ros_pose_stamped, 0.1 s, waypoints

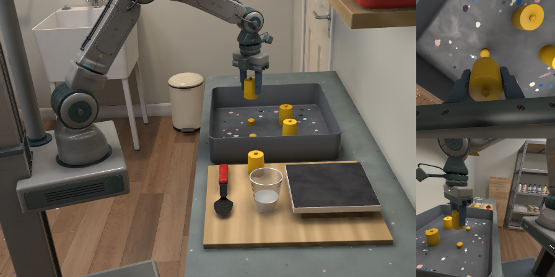R 614 63 134, 0 1 -100, 54 -84 0, 45. Base. Camera 96 -1356 734, 22 86 -46, 96 -28 -6
pose: {position: {x: 0.6137, y: 0.0626, z: 0.1344}, orientation: {x: -0.959, y: -0.283, z: -0.002, w: 0.002}}
gripper: {position: 0.0447}
base: {forward: 0.0000, left: 0.0000, turn_left: 0.000}

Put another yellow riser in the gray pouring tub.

pose: {position: {x: 0.6134, y: 0.0630, z: 0.1091}, orientation: {x: -0.960, y: -0.280, z: -0.002, w: 0.002}}
gripper: {position: 0.0347}
base: {forward: 0.0001, left: 0.0000, turn_left: -0.001}
